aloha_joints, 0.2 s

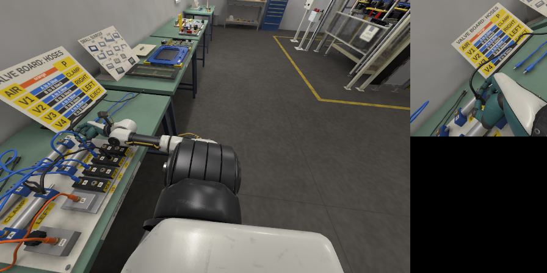R joints 8 42 92 57 -17 67, 593 -420 94, 71 67 -21, 69 -73 0, 1, tips 17 35 106, 19 57 107, 7 45 62, -10 43 56, -22 42 51. Torso joints 340. Base. Head -85 49. Camera 17 -83 577, 3 -65 -76, -100 -9 4
[0.132, 0.725, 1.604, 0.991, -0.293, 1.171, 0.01, 0.017, 0.035, 0.106, 0.019, 0.057, 0.107, 0.007, 0.045, 0.062, -0.010, 0.043, 0.056, -0.022, 0.042, 0.051, 0.340, 0.000, 0.000, 0.000, -1.482, 0.853]

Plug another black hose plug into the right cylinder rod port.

[0.132, 0.725, 1.605, 0.990, -0.293, 1.171, 0.00, 0.018, 0.045, 0.102, 0.021, 0.044, 0.098, 0.007, 0.045, 0.062, -0.010, 0.043, 0.056, -0.022, 0.042, 0.050, 0.340, 0.000, 0.000, 0.000, -1.481, 0.853]
